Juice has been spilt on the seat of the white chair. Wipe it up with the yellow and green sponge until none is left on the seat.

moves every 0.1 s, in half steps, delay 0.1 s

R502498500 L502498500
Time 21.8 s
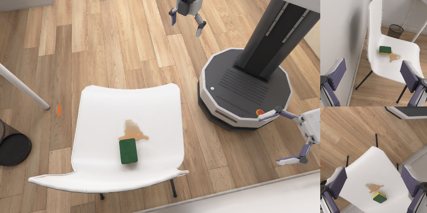C563 R526624393500600500583500444096e510496417 L565611283408534482476486596096e622515310

R502500500500502500500
R497502493498506500500
R489506480496516501500
R477512466492526501500
R467516452488536498500
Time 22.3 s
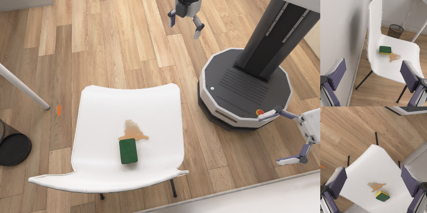C563 R523626389500600497576498436096e510497414 L565611283408534482476486596096e622515310

R457520438485548495500
R449522427483556495500
R439524417479564494500
R432524408475570492500
R425524403474574488500
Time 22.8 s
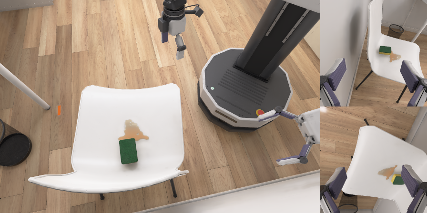C563 R509632370500598481535483408096e508504407 L565611283408534482476486596096e622515310

R420520398471578481500
R416516393469580477500
R414512393468578474500
R416508393468574470500
R420504396467570464500
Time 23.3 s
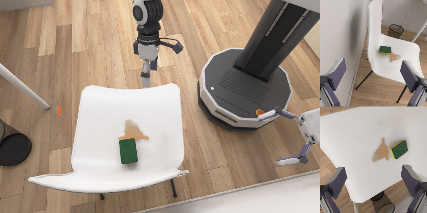C563 R489638343500591458465461415096e505517396 L565611283408534482476486596096e622515310

R429500401468566462500
R438498407470562459500
R447494414473556457500
R456492422475548457500
R467490432478542460500
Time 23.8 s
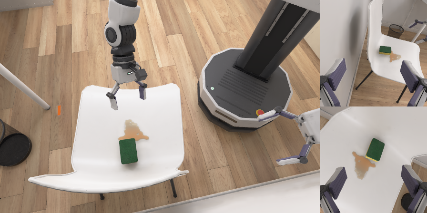C563 R474638320504578438416469455096e504532389 L565611283408534482476486596096e622515310

R475490441480536460500
R482490450484530463500
R486490459487524467500
R493490466490518474500
R498492477493512481500
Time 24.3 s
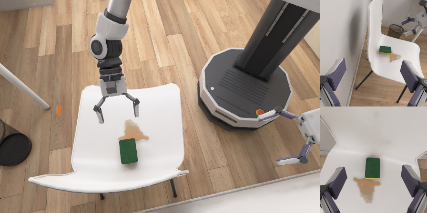C563 R469636308510568428402494480096e504542385 L565611283408534482476486596096e622515310

R500494486494508487500
R501496494497506493500
R502496498498502498500
hold
R502498500
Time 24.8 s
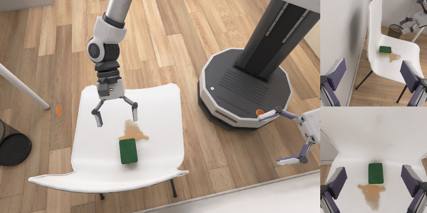C563 R469636306512566426401500484096e504544384 L565611283408534482476486596096e622515310

hold
hold
R504502503 L502504500
R504512503e500524498 L502514500e500520498
R502528500e500538498 L502528500e500534498
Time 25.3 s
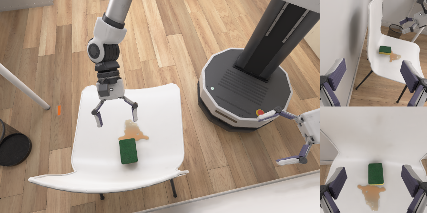C563 R469637306512566425401500484096e504545384 L565612283408534482476486596096e622517310

R502542500e501552496 L502542502e500548498
R502548500e501558496 L502550500e497556493
R504550501e501560496 L504552501e499556494
R504546501e501556496 L504548501e499554496
R502542500e500554498 L502544502e500550498
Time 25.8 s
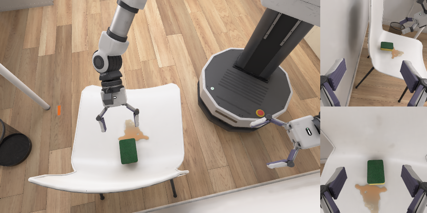C563 R469650306512566426401500484096e504558384 L565625283408534482476486596096e622529309

R502544502e500556498 L502544500e498552498
R502544502e500554498 L502542500e500550498
R502546500e501556496 L502546500e501552496
R502542500e501552496 L502544500e498550498
R504538501e500548498 L502540500e500546498
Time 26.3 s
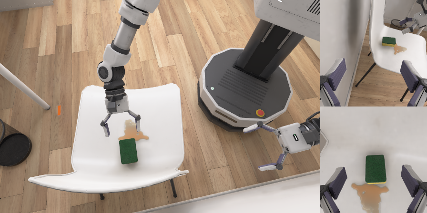C563 R468662306512566426401500484096e504570384 L565637283408534482476486596096e622541309

R504538501e500550498 L502540500e500546498
R502538500e500550498 L502540500e500546498
R502540502e500550498 L502542500e500548498
R502534502e500544500 L502534500e502540502
R502522500e500534500 L502522502e502528502
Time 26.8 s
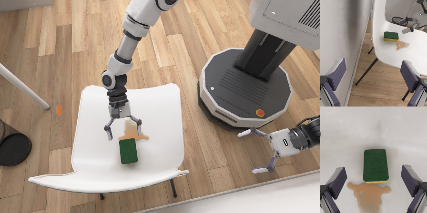C563 R468672306512566426401500484096e504580384 L565647283408534482476486596096e622551309

hold
hold
hold
hold
hold
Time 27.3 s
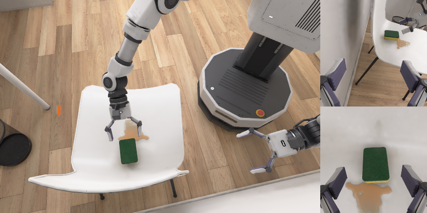C563 R468673306512566425401500484096e504582384 L565648284408534482476486596096e622553310

R502500498 L500502500500500500487
R504514487502500500500 L487510506498506498500
R505530470 L470520511497514493462
R505546458504500501500 L449534516494522489500
R503552454504500501496 L434544520492528487460
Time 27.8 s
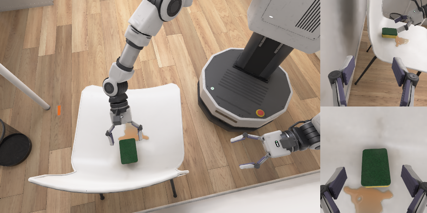C563 R469679300512567427401501484096e506590380 L559652285408538489484489598058e619556311

R504552460 L425552524492532487500
R505546470502502502495 L425552526492534485463
R505540483 L425552526490534484500
R506534489500502502460 L425552526490534484482
R503520496498500500460 L425552526492532485500
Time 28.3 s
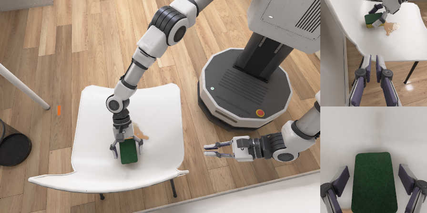C563 R470691293512569428401500484078e510607376 L539666291414550512512497599000e610569314

R502506498498500500460 L423552526492532485500
R504498503500500500490 L430552521492528487500
R506500501500500500490 L435558514492524487500
R506500501500500500490 L444560505493514491500
R504500501500500500490 L456558499495504493500
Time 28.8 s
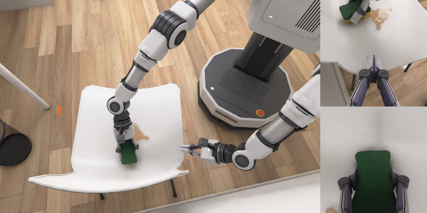C563 R469692293511568427401500485044e510609377 L521681296426561528534500594000e604591315

R506500501500500500490 L470552497
R506500501500500500490 L482546497498498498500
R506502501500498498490 L492538497
R506502501502498498490 L500528500
R504502501502498500490 L502524500
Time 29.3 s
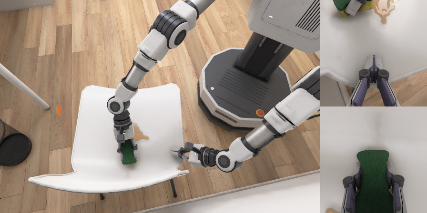C563 R469692293511568428401500484036e511610377 L516689295427562527534500594000e605605316

R504502499500500500490
R502504498500500500490
hold
hold
R504502499500500498492
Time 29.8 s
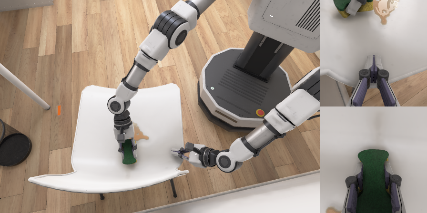C563 R469692293511568428401500485032e511610377 L516689295426562527534500594000e605606315

hold
R502502498500500500504
hold
hold
hold
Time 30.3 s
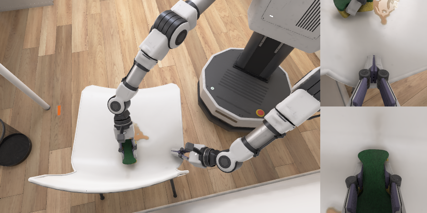C563 R470692293511568427401500485032e511610377 L516689295426562527534500594000e605606315

hold
hold
hold
hold
hold
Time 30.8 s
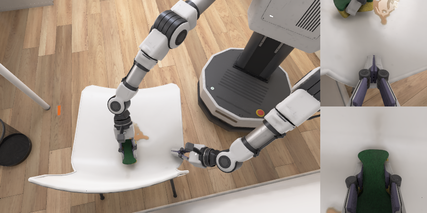C563 R470692293511568427401500485032e511610377 L516689295426562527534500594000e605606315

hold
hold
hold
R506502515502498500490
R507502534 L502526500
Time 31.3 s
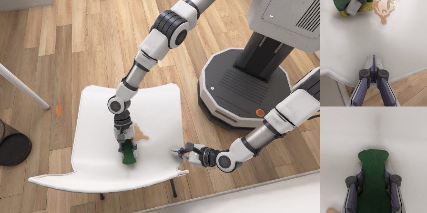C563 R470692294511568427401499485030e510609377 L516689295426562527534500594000e605606315

R509502546500500498490
R510502550 L502528498
R509502554
R509502556
R513502555 L505528497
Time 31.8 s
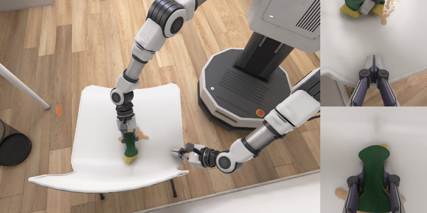C563 R471692304511567427401499485028e506598379 L516689295426561528535500594000e605607315

R519502558 L504528499
R525502555504498499500
R529500535502498500490
R533508511
R536508504 L504528501
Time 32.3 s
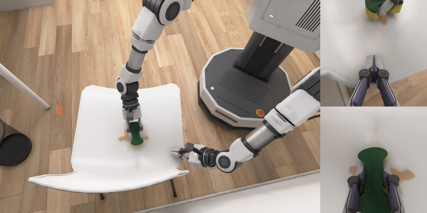C563 R477692314511568427401499485027e504591382 L516689295426561527535500594000e605607315

R536508500
R535508500
R523506498
hold
L504528499
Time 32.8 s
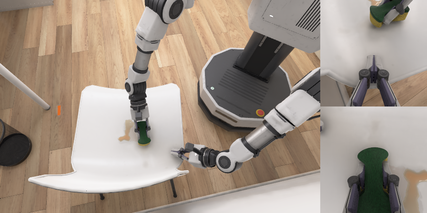C563 R484693314511568427401499485027e506588380 L516689295426561527535500594000e605607315

hold
R500504498
R506504487500500498510 L504516499
R515504468496500497508 L504496501
R522506451492500499500 L512470504498498498510
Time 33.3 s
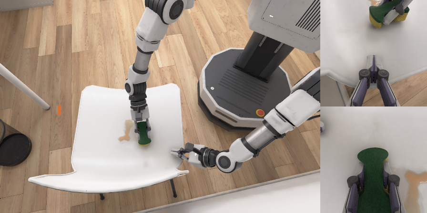C563 R484693311511567427401500485039e507589379 L516689295426562527534500594000e605605316

R528506442490498498500 L525442510500500500510
R522506451490498498500 L545434520502500502534
R502508476492498497500 L566450527503502505500
R479510505 L580460533503502507540
R461510530 L586464534503502507526
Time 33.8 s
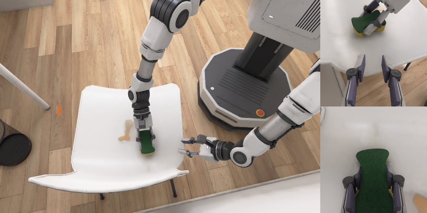C563 R486692303513561422401500483038e509593376 L528677300424560527534501594049e604581317

R451512551 L584466534503500507532
R450510561 L586464534503500507500
R455510564 L578466533503502505528
R463508563 L566472529503502505500
R465506555 L547482520503502505500
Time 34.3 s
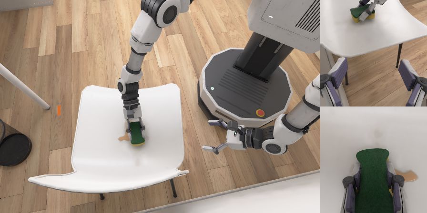C563 R475693316513561422401500484040e501594386 L548669308421555527534501594096e607566318

R462506544 L527490508
R459506530 L510496502502502500500
R461506514
R463508492
R463508468
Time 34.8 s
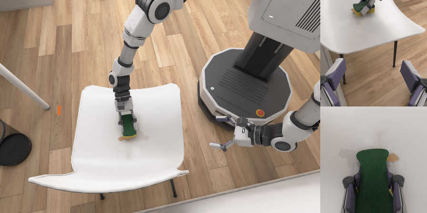C563 R466693322513561422401501483039e498597391 L551668309421554529534500594096e609565318

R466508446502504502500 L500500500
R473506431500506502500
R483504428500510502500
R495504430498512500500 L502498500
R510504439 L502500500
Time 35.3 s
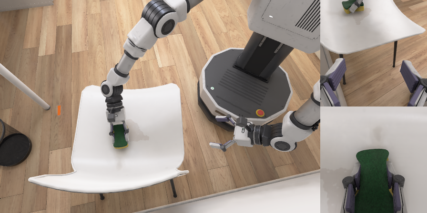C563 R459693307508562422401500489040e503608385 L551667309421554529534500594096e609565318

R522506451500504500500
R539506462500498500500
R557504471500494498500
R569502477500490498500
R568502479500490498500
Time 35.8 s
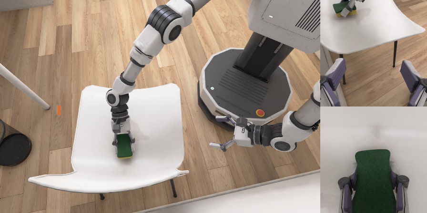C563 R468692298509562422401500488053e508606379 L551668309421554529534500594096e609565318

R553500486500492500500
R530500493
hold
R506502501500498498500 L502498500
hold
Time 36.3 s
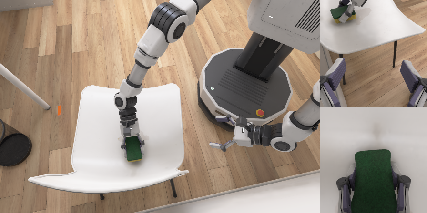C563 R474692296512562422401499485054e509603377 L551668309421554529534500594096e609564318

hold
hold
hold
hold
hold
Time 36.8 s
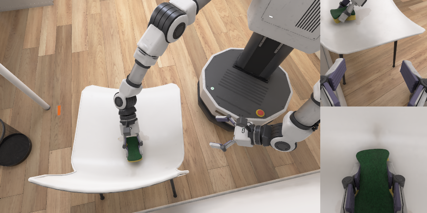C563 R474692296512561422401499485040e509603377 L551668309421554529534500594096e609564318

R490506514498500498500
R471508528496500497500
R455510541496502497500
R448512542496502497500 L502500502
R444512533498508498500
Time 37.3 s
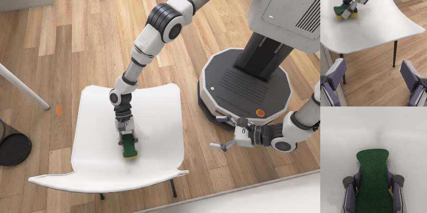C563 R467692302513557419401499484039e506608382 L551668309421554529534500594096e609565318

R444512521500516498500
R446510509500520500500
R451510502502522500500
R462508496502520500500
R475508494502516500500
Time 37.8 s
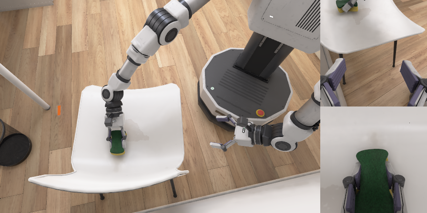C563 R455693303503557418400501497039e505614385 L551668309421554529534500594096e609565318

R486508490502514502500
R494508485502512502500
R508506477502510502500 L500500500
R523506473502506500500
R547506473504494501500
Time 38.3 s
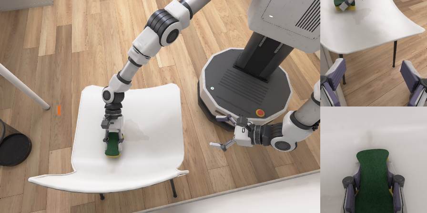C563 R454692300495557418400501506040e506613383 L551668309421554529534500594096e608565318

R564504480506484501500
R575504486506478501500 L502498498
R577504490506478501500
R572504496504478501500 L500498502
R563504496504480499500
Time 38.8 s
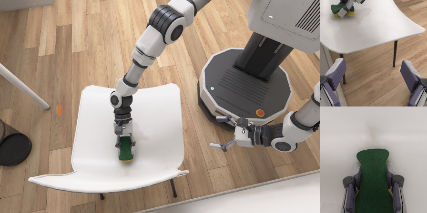C563 R470692296508561421401499490039e508604378 L551668309421554529534500594096e609565318

R541504499502486498500
hold
L502500498
hold
hold
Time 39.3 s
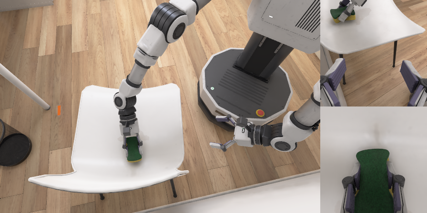C563 R474692296512561422401499485040e509603377 L551668309421554529534500594096e609565318

R506504501502500498540 L502498500
R506504501502500498540
R502502500500500498540
R502498500500498500524
R502494500500500500500
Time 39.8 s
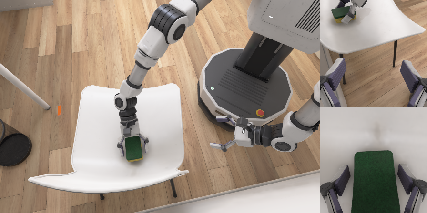C563 R475693296512562422401500484090e509604377 L551668309421554529534500594096e609564318

hold
hold
R504496503
R503482505500500500503
R500462510
